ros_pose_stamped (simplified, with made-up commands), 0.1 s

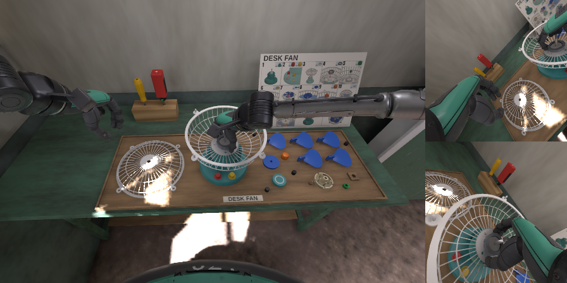R 466 -40 978, -1 -2 -100, 88 48 -2, 57, tips 15 11 125, 24 83 125, 6 83 125, -10 40 59, -21 40 54. L 410 254 1090, 0 0 -100, -98 22 0, 23, tips 15 -28 124, 24 -66 125, 7 -65 126, -10 -40 66, -21 -39 60. Base. Head 0 49. Camera 88 0 1426, 64 0 -77, 0 -100 0
right_pose: {position: {x: 0.4658, y: -0.0398, z: 0.9779}, orientation: {x: 0.511, y: 0.860, z: -0.010, w: 0.002}}
right_gripper: {position: 0.0571}
right_thumb: {thumb_x: 0.0153, thumb_y: 0.0111, thumb_z: 0.1247}
right_index: {index_x: 0.0239, index_y: 0.0830, index_z: 0.1253}
right_middle: {middle_x: 0.0063, middle_y: 0.0834, middle_z: 0.1253}
right_ring: {ring_x: -0.0095, ring_y: 0.0404, ring_z: 0.0592}
right_little: {little_x: -0.0215, little_y: 0.0402, little_z: 0.0543}
left_pose: {position: {x: 0.4099, y: 0.2535, z: 1.0899}, orientation: {x: -0.624, y: 0.781, z: 0.000, w: 0.001}}
left_gripper: {position: 0.0228}
left_thumb: {thumb_x: 0.0149, thumb_y: -0.0279, thumb_z: 0.1241}
left_index: {index_x: 0.0237, index_y: -0.0660, index_z: 0.1254}
left_middle: {middle_x: 0.0065, middle_y: -0.0654, middle_z: 0.1255}
left_ring: {ring_x: -0.0100, ring_y: -0.0403, ring_z: 0.0659}
left_little: {little_x: -0.0215, little_y: -0.0387, little_z: 0.0598}
base: {forward: 0.0000, left: 0.0000, turn_left: 0.000}
head: {pan: 0.000, tilt: 0.850}

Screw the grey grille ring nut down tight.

right_pose: {position: {x: 0.4660, y: -0.0405, z: 0.9786}, orientation: {x: 0.350, y: 0.937, z: -0.002, w: -0.001}}
right_gripper: {position: 0.0473}
right_thumb: {thumb_x: 0.0153, thumb_y: 0.0161, thumb_z: 0.1248}
right_index: {index_x: 0.0239, index_y: 0.0780, index_z: 0.1253}
right_middle: {middle_x: 0.0063, middle_y: 0.0785, middle_z: 0.1252}
right_ring: {ring_x: -0.0096, ring_y: 0.0405, ring_z: 0.0652}
right_little: {little_x: -0.0212, little_y: 0.0389, little_z: 0.0598}
left_pose: {position: {x: 0.4100, y: 0.2538, z: 1.0900}, orientation: {x: -0.624, y: 0.781, z: 0.001, w: 0.001}}
left_gripper: {position: 0.0224}
left_thumb: {thumb_x: 0.0150, thumb_y: -0.0283, thumb_z: 0.1240}
left_middle: {middle_x: 0.0065, middle_y: -0.0650, middle_z: 0.1255}
left_ring: {ring_x: -0.0100, ring_y: -0.0409, ring_z: 0.0657}
left_little: {little_x: -0.0212, little_y: -0.0386, little_z: 0.0591}
base: {forward: -0.0001, left: 0.0000, turn_left: 0.000}
head: {pan: 0.001, tilt: 0.849}
